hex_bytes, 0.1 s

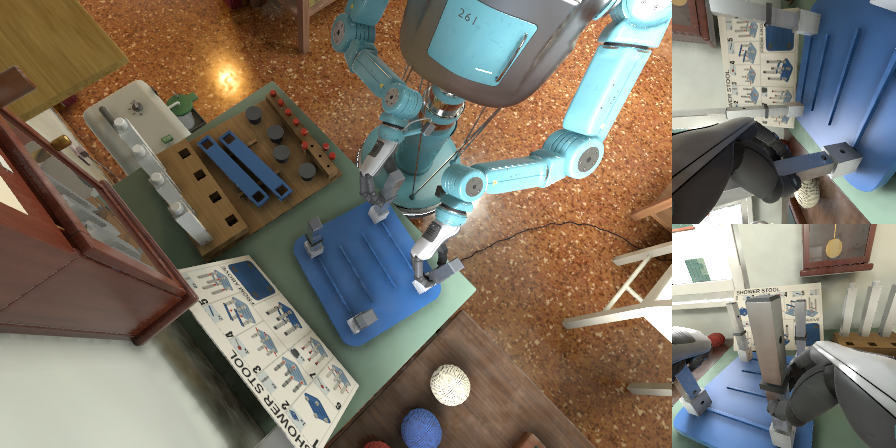R 175 829 347, 33 70 -63, -88 -1 -47, 19, tips 15 29 124, 20 62 126, 4 63 125. L 280 833 163, 35 72 -61, 86 1 51, 19, tips 15 -29 124, 22 -62 126, 3 -63 125. Base. Camera 1732, 7 95 32, 100 -7 0

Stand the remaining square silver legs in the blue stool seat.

7CF803837800800800F4D800800800800800800800800800838809834800800800F51800800800800800800800800800800800800
